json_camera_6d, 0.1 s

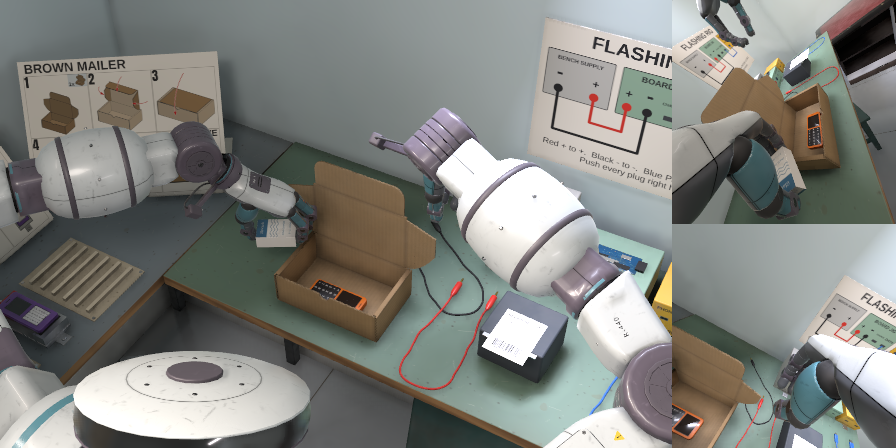R 176 -32 1500, -5 69 72, 51 -60 61, 20, tips 21 38 153, 30 78 154, 6 78 154. L -112 16 1713, 6 55 83, -100 1 6, 69, tips 21 -13 153, 30 -103 155, 6 -103 155. Base. Camera 1306, -4 -72 -69
{"right": {"position": [0.176, -0.032, 1.500], "rotation": [-0.859, -0.400, 0.320, 0.510, -0.602, 0.614], "gripper": 0.020, "thumb": [0.021, 0.038, 0.153], "index": [0.030, 0.078, 0.154], "middle": [0.006, 0.078, 0.154]}, "left": {"position": [-0.112, 0.016, 1.713], "rotation": [-0.021, 0.833, -0.552, -0.998, 0.015, 0.061], "gripper": 0.069, "thumb": [0.021, -0.013, 0.153], "index": [0.030, -0.103, 0.155], "middle": [0.006, -0.103, 0.155]}, "base": [0.000, 0.000, 0.000]}

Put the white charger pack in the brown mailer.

{"right": {"position": [0.176, -0.032, 1.499], "rotation": [-0.859, -0.401, 0.319, 0.510, -0.603, 0.614], "gripper": 0.020, "thumb": [0.022, 0.038, 0.153], "index": [0.030, 0.078, 0.154], "middle": [0.006, 0.078, 0.154]}, "left": {"position": [-0.073, 0.025, 1.707], "rotation": [-0.183, 0.824, -0.536, -0.978, -0.098, 0.182], "gripper": 0.054, "thumb": [0.023, -0.031, 0.152], "index": [0.030, -0.091, 0.154], "middle": [0.006, -0.096, 0.154]}, "base": [0.000, 0.000, 0.000]}
